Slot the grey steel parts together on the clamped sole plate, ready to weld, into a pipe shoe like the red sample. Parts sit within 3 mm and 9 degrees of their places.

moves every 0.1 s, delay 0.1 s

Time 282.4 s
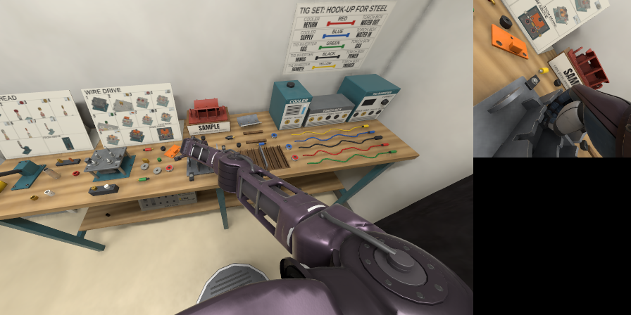C550 R457648381522597509482495598000t513533604i520546605m506545606r491536547l482535543e497583308 E481550

Rt506539474m498477484
hold
R500501499t505534479i496483491m498480487
Rt502516494i498492497m500491496
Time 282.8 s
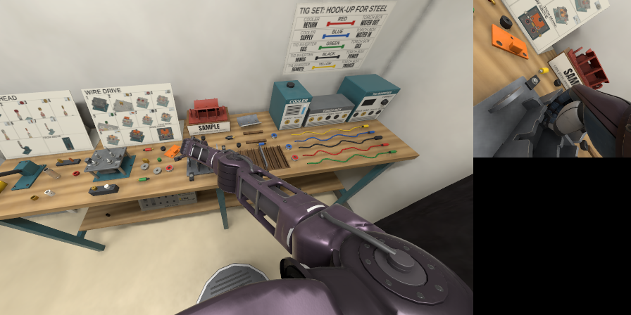C550 R457649381522597510482495598000t512533604i520546605m505545606r491536547l482535543e497583308 E481550

Rt500499500i500501500m500501500
Rt500497500i500503500m500503500
Rt500496500i500505500m500504500
R499500499t500493500i500508500m500508499r500499503l500499502
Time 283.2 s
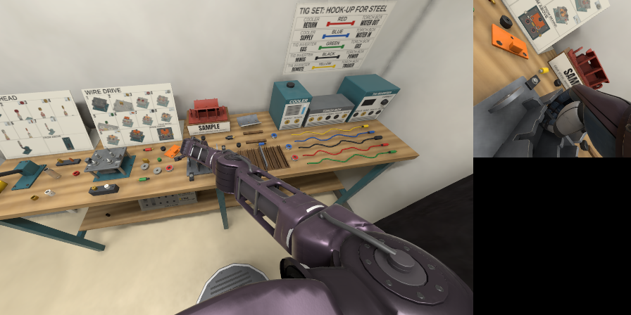C550 R457649381522597509482495598005t512530604i520548605m506548606r491536547l482535543e495583308 E481550

R500499499i500507500m500506499r500499504l501498503
R500499499t500497500r500498508l500499503
Rr500499507
Rr500500506l500500501
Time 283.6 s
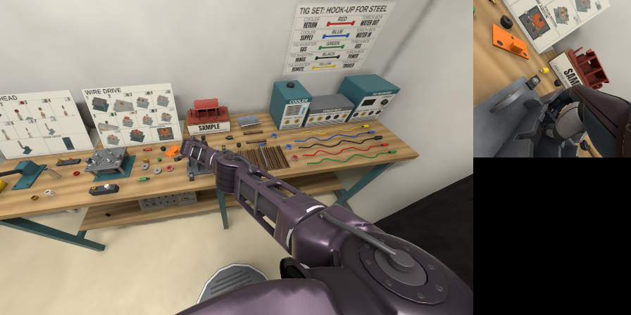C550 R457649381523597510482494598017t512525604i520555605m506554605r491533552l482533546e495583308 E481550

R500499500i500501501m500499500r500500506l500500501
R500492500r500501505l500500501
R501483500l500500501
R503471499500499500500l500500501
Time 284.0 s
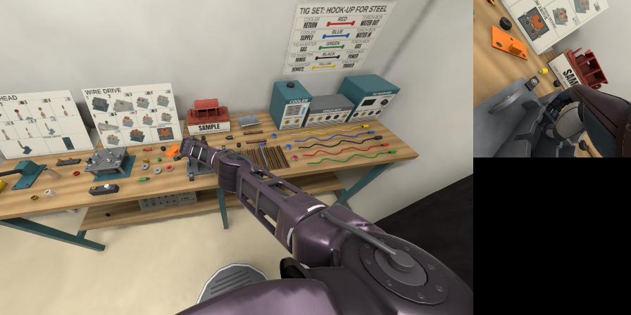C550 R457647381523597510482494598017t512525604i520556606m506554605r491533559l481534547e497583308 E481550

R506462498499497500500i500498499r500501498l501500501e536490522
R521467498498488500500i500497499r500500496l501500501e556491525
R539479496497478501500i500498500r500499497l500500501
R552489495496471501500r500500499l500500501
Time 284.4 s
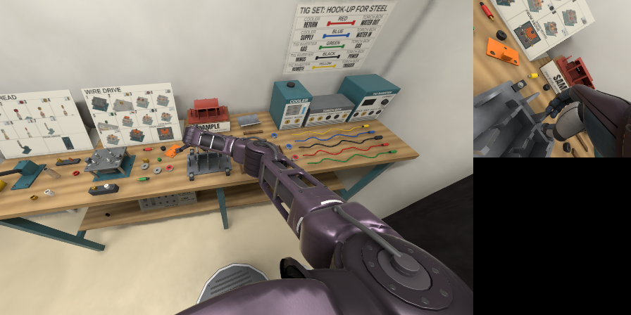C550 R463634380521597511471496595016t512525604i520554605m506553605r491534557l482533548e514580317 E481550

R556495495495468501500r500500499
R555499494495468501500
R554500494495468501500
R554500495495468501500
